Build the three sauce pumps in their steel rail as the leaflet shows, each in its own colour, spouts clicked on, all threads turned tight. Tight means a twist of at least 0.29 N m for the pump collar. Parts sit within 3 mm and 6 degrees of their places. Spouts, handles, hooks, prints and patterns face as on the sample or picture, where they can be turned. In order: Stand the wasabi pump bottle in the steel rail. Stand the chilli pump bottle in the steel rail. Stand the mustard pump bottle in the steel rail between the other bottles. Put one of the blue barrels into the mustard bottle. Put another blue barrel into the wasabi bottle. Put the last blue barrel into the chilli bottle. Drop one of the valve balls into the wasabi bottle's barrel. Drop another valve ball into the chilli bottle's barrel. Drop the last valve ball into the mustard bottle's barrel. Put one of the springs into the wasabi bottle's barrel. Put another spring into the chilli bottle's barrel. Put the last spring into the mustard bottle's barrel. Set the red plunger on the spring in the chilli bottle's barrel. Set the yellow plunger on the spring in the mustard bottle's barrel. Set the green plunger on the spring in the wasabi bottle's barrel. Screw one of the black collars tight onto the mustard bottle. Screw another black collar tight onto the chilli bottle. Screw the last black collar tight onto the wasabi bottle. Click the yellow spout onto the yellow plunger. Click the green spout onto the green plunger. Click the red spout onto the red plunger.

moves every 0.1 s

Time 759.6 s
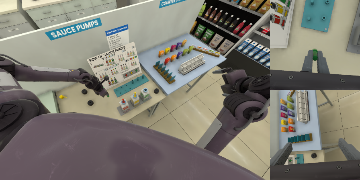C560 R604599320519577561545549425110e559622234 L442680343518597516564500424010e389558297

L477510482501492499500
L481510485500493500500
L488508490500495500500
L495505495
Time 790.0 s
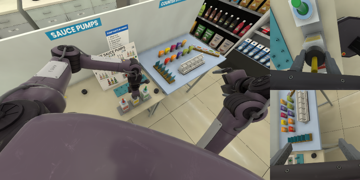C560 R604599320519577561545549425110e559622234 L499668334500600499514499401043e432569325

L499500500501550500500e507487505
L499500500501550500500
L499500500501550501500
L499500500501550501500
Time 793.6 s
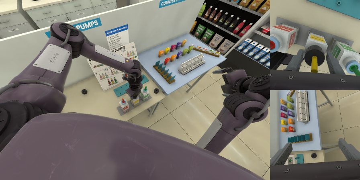C560 R604599319519577561545549425110e559622234 L500668334500600500563500578054e441553329

L499500500500448501500
L499500499500448501500
L500499499501448500500
L500499499501448500500e496510498
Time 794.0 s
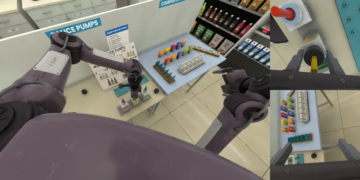C560 R604599319519577561545549425110e559622234 L499668334500600500498500600054e437559328

L500499499500448500500
L500499499500448500500
L499500499500448500500
L499500499500448500500
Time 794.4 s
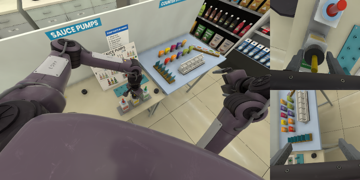C560 R604599320519577561545549425110e559622234 L499668335500600500420500560054e434564326

L500500499500447500500
L500499499500447500500
L500499499500448500500
L500499499501448500500e499508497
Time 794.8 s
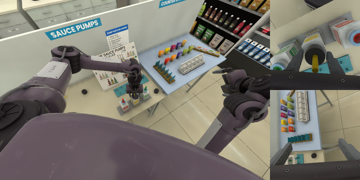C560 R604599320519577561545549425110e559622234 L499668334500600500401500484054e432570324

L499500499500448501500
L500500499500448500500
L500500498500448500500
L500499499500448500500e500506498
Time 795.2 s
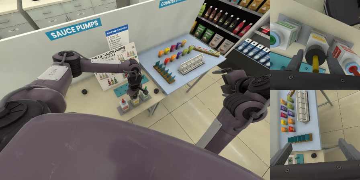C560 R604599320519577561545549425110e559622234 L499668334500600500443500418054e431575322

L499499499500448500500e502499501
L500499499500448500500
L500499499500448500500e502499501
L499500499500447500500
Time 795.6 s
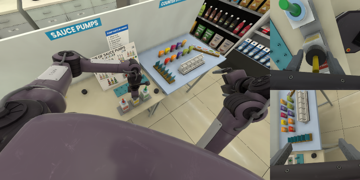C560 R604599320519577561545549425110e559622234 L499668335500600500519500402054e431575322

L500499499500447500500e503499501
L499500498500448500500e503499501
L501498499500460500500
L500499498500481500500
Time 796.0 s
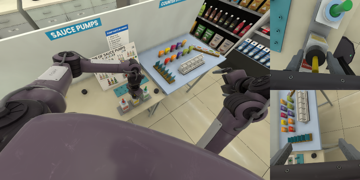C560 R604599320519577561545549425110e559622234 L499668334500600500575500434054e431575322

hold
L499500500500500500500
hold
hold
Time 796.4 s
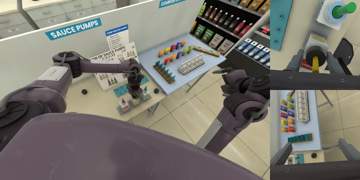C560 R604599320519577561545549425110e559622234 L499668335500600500576500435054e431575322

L499499497500500500484
L499499496500504500500
L499499497500523500500
L500499499500542500500
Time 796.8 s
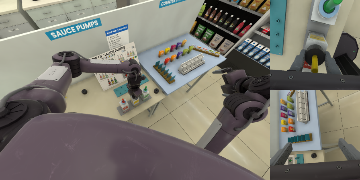C560 R604599320519577561545549425110e559622234 L499668334500600500565500424043e431575322

L500499500500550500500e505487506
L500499500500552500500
L500499499500552500494
L500500499501552500500
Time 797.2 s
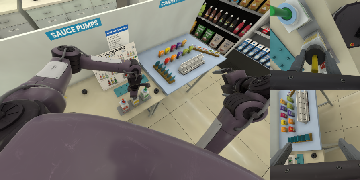C560 R604599320519577561545549425110e559622234 L499668334500600500483500401043e432570324

L500500499500552499500
L500499499500552500500e506486505
L500499498500552500500
L500499498500552500500
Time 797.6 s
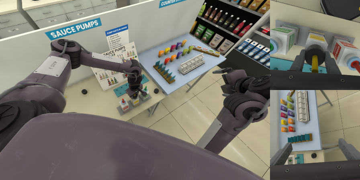C560 R604599320519577561545549425110e559622234 L499668334500600500424500435043e434565326

L500499498500552500500
L499499498500552500500
L499500499500552500500e509485504
L499500499500552500500
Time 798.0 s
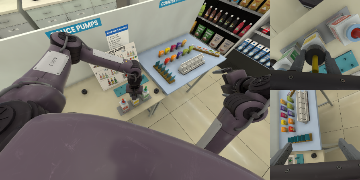C560 R604599319519577561545549425110e559622234 L499668334500600500402500520043e437559328

L499500499500552500500
L499500499500552501500
L499500499500552501500
L498500499500552500500e506494501
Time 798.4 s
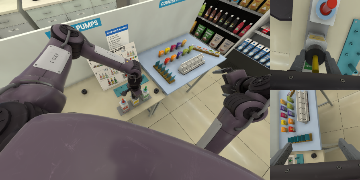C560 R604599320519577561545549425110e559622234 L499669334500600500446500584043e440554329

L498500499500552500500e502499500
L498500499500552501500e502502500
L498500499500552501500e502503500
L499500499500552501500
